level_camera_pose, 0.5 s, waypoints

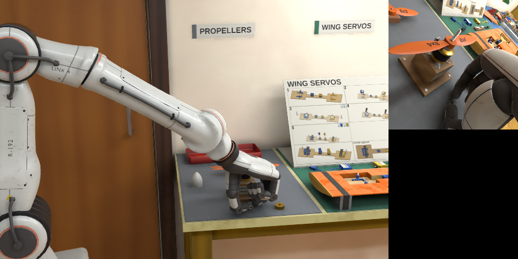R 135 518 965, 7 100 2, 86 -7 51, 3, tips 25 48 154, 26 83 157, 9 61 95, -14 57 85, -30 57 77. Camera 517, -1 29 96, 100 3 0
R534630491507600502586493551003t500500500i500500500m500500500r500500500l500500500

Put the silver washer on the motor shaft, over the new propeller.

R534610492507600502586493551000t500502499i500497499m500502497r499502497l500501498
